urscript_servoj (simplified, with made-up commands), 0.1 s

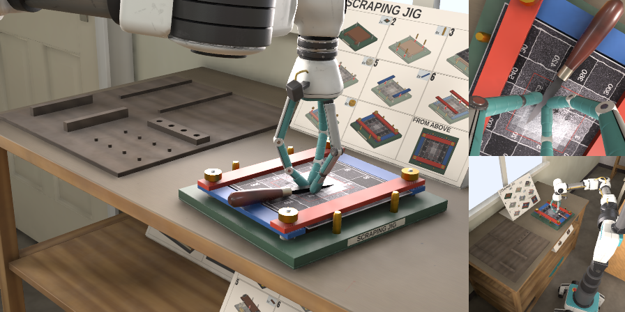R joints 66 85 -73 110 86 -84 -39, 446 -520 49, -2 2 -100, 43 90 1, 5, tips 0 -13 199, 2 5 198, -8 4 198. Torso joints 373. Base. Camera -530 -983 508, 80 49 -36, 52 -85 0
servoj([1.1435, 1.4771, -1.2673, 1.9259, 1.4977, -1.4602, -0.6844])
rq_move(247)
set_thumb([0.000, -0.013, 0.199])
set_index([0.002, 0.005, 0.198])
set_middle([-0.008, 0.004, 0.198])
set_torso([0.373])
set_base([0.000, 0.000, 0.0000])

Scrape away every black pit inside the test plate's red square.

servoj([1.1950, 1.3893, -1.3197, 1.9822, 1.4608, -1.4958, -0.9576])
rq_move(255)
set_thumb([0.000, -0.006, 0.198])
set_index([-0.003, -0.001, 0.196])
set_middle([-0.002, 0.002, 0.197])
set_torso([0.375])
set_base([0.000, 0.000, -0.0005])
